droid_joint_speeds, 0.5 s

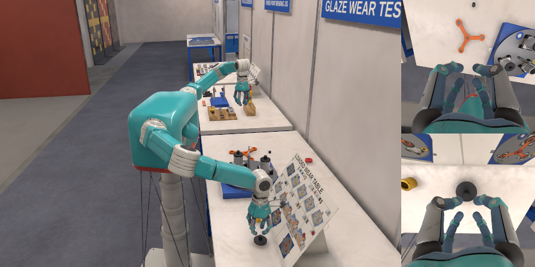R joints 76 70 -93 83 -81 67 -35, 498 -423 69, -1 0 -100, -47 -88 1, 31, tips 0 -22 123, 22 0 123, 0 22 123, -22 0 123. L joints 84 87 -52 120 -65 105 39, 345 333 334, 0 1 -100, 95 -31 0, 28, tips 0 20 123, 20 0 123, 0 -21 123, -21 0 123. Torso joints 492. Base. Camera 547 -1453 897, -23 89 -38, 97 23 -4

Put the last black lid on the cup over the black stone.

[0.05, -0.02, -0.06, -0.02, 0.04, -0.02, 0.32, 0.76, 0.000, 0.000, 0.000, 0.000, 0.000, 0.000, 0.000, 0.000, 0.000, 0.000, 0.000, 0.000, 0.00, 0.01, 0.00, 0.00, 0.00, 0.00, 0.00, 0.78, 0.000, 0.000, 0.000, 0.000, 0.000, 0.000, 0.000, 0.000, 0.000, 0.000, 0.000, 0.000, -0.001, 0.000, 0.000, 0.000]
